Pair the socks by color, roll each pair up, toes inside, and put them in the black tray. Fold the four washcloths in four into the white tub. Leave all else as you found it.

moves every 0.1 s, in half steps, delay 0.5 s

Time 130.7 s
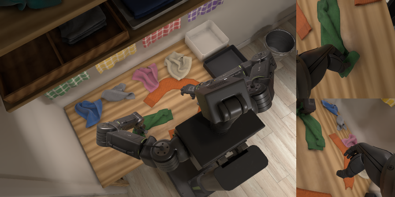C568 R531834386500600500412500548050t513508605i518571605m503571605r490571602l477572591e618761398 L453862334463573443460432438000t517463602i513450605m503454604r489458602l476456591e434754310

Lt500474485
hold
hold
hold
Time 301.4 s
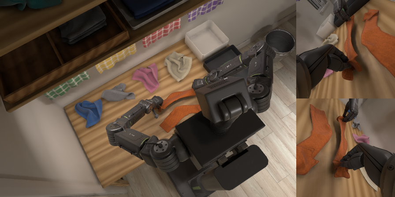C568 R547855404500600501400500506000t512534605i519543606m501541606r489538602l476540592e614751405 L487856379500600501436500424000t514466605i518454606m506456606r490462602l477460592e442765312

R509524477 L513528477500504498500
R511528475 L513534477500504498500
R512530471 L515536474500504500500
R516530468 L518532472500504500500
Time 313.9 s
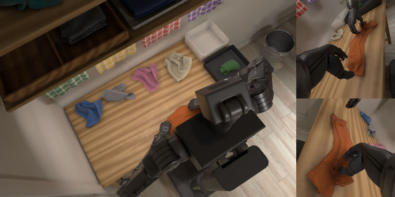C568 R544864375507600500400507497031t512517604i518562605m503561605r489562602l476563592e615768394 L500849337501600509477509403046t513490604i517432605m504431605r489431602l477429592e456780252

R510450497499500506500
R512450498
R514454498501500506500
R516460498e526470503
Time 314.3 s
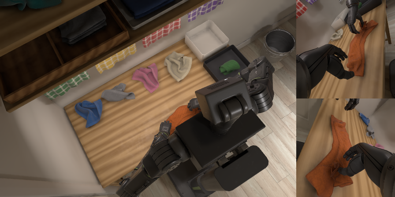C568 R543862375505600500400505497032t512517604i518562605m503561605r489562602l476563592e616767394 L500849337501600509477509403046t513490604i517432605m504431605r489431602l477429592e456780252

R519468496
R517476496500500502500
hold
hold
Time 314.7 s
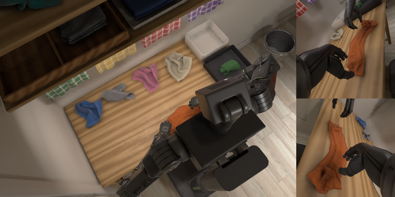C568 R545854375502600500400502497032t512517604i518562605m503561605r489562602l476563592e621763395 L500849337502600509477509403046t513490604i517432605m504431605r489431602l477429592e456780252

hold
hold
hold
hold
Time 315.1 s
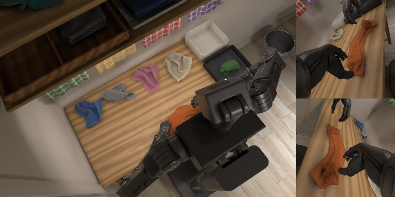C568 R548848375500600500400500497032t512517604i518562605m503561605r489562602l476563592e625758395 L500849337501600509477509403046t513490604i517432605m504431605r489431602l477429592e456780252

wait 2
R500498500
R498498502 L500500502 B498500500
R497498506 L497500506 B496501500
R497500510 L497498510 B494502500
R496500514 L496498514 B492502500
R494498519 L494498519 B490502500
R493498525 L493500525 B489503500
R492498529 L492500529 B488504500
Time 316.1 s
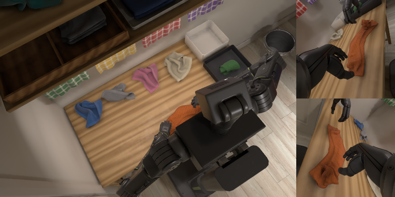C568 R548848375500600500400500497032t512517604i518562605m503561605r489562602l476563592e626758395 L500849337502600509477509403046t513490604i517432605m504431605r489431602l477429592e456780252

R490500533 L490500533 B487504500
R490500533 L490498533 B485504500
R490498535 L490498535 B485504500
R492498535 L492498535 B485504500
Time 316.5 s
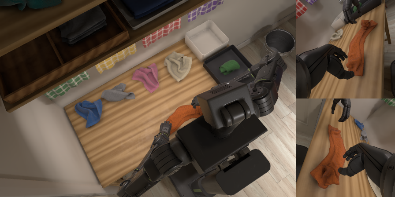C568 R548848374500600500400500497032t512517604i518562605m503561605r489562602l476563592e626757393 L500849337502600509477509403046t513490604i517432605m504431605r489431602l477429592e457780251

R492498535 L490498535 B485503500
R489500537 L489498537 B485503500
R490498535 L490498535 B485504501
R490498533 L492500533 B486504501
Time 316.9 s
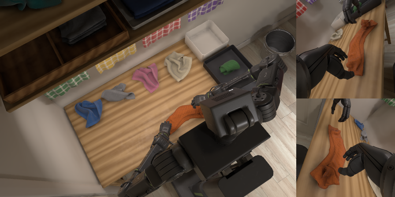C568 R548848374500600500400500497032t512517604i518562605m503561605r489562602l476563592e625755389 L500849337502600509477509403046t513490604i517432605m504431605r489431602l477429592e458782249

R490498529 L490500529 B488503500
R493500527 L491498527 B489503500
R493500525 L493498525 B490503500
R496500520 L496498520 B492502500
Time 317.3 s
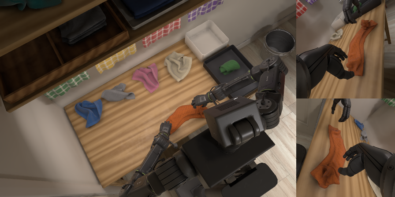C568 R548848374500600500400500497032t512517604i518562605m503561605r489562602l476563592e624753386 L500849337501600509477509403046t513490604i517432605m504431605r489431602l477429592e459783248

R496498514 L496500514 B494501500
R499498512 L497500510 B496501500
B498501500
L500500502
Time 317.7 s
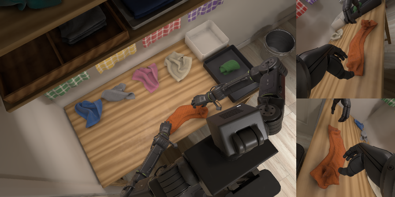C568 R548848374500600500400500497032t512517604i518562605m503561605r489562602l476563592e622751383 L500849337502600509477509403046t513490604i517432605m504431605r489431602l477429592e460784247

hold
hold
hold
Li500499500
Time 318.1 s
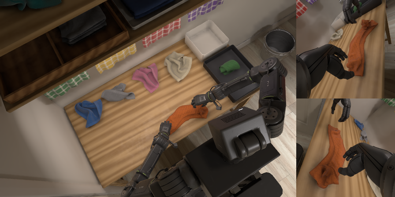C568 R548848375500600500400500497032t512517604i518562605m503561605r489562602l476563592e621750381 L500849337502600509477509403046t513490604i517432605m504431605r489431602l477429592e461784247

Lt513493501i501491500m500496501r500499500
Lt535476495i502476495m500483501r500490501l499497499
Lt544457482i503461486m500463496r499477499l496488496
Lt531444467i504461479m500451484r497464491l493479491
Lt497443462i503477485m500461480r496461481l492476485
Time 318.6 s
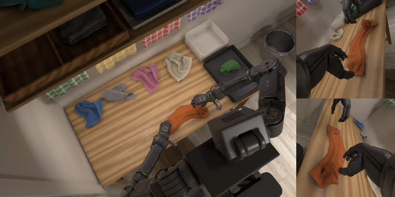C568 R548848375500600500400500497032t512517604i518562605m503561605r489562602l476563592e621750381 L500849337501600509477509403046t513490604i517432605m504431605r489431602l477429592e461784247

Lt487463473i502490492m500479485r498477486l494483487
Lt491485489i501495495m500496497
Lt497498499i501500500m500509508r500496497l498495495
Lt496506508i501510509m500543519r501519512l500505504
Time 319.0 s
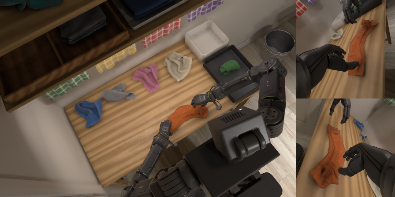C568 R548848375500600500400500497032t512517604i518562605m503561605r489562602l476563592e621750381 L500849337501600509477509403047t547469600i519407601m504412607r489419603l476425590e461784247

Lt490512513i502517513m501581499r504565510l504534514
Lt483516513i502519513m501577462r506584477l512564498
Lt483513510m500545451r504558452l513559468
Lt488506503r502520455l517529461
